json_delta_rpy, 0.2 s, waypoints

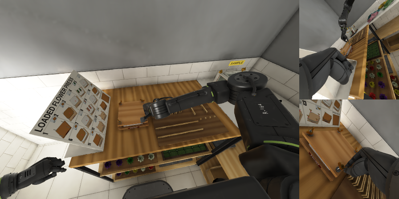R 476 -55 908, 6 4 -100, 96 26 6, 0, tips 13 33 104, 14 43 105, 5 38 52, -9 35 47, -18 35 43. L 266 319 907, 20 -34 -92, -46 80 -39, 0, tips 17 -37 68, 15 -40 104, 5 -37 63, -9 -34 56, -19 -33 51. Base. Head -10 46. Camera 132 -13 1397, 69 -12 -72, -17 -99 0

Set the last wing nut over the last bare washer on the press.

{"right": {"position": {"x": 0.6, "y": -1.1, "z": -4.6}, "rotation": {"roll": 0.1, "pitch": -0.1, "yaw": 0.0}, "thumb": {"thumb_x": 2.5, "thumb_y": 10.8, "thumb_z": -3.9}, "index": {"index_x": 1.8, "index_y": -11.0, "index_z": -4.5}, "middle": {"middle_x": 0.0, "middle_y": 0.0, "middle_z": -0.1}, "ring": {"ring_x": -0.2, "ring_y": 0.2, "ring_z": -0.1}, "little": {"little_x": 0.4, "little_y": 0.0, "little_z": -0.2}}, "left": {"position": {"x": 0.2, "y": 0.2, "z": -0.2}, "grip": 0.01, "thumb": {"thumb_x": 0.0, "thumb_y": -0.1, "thumb_z": 0.1}, "index": {"index_x": -0.1, "index_y": 0.1, "index_z": 0.6}, "middle": {"middle_x": 0.0, "middle_y": 0.0, "middle_z": -0.1}, "ring": {"ring_x": 0.0, "ring_y": 0.0, "ring_z": -0.1}, "little": {"little_x": 0.0, "little_y": 0.0, "little_z": -0.1}}, "base": {"forward": 0.0, "left": 0.1, "turn_left": 0.0}}
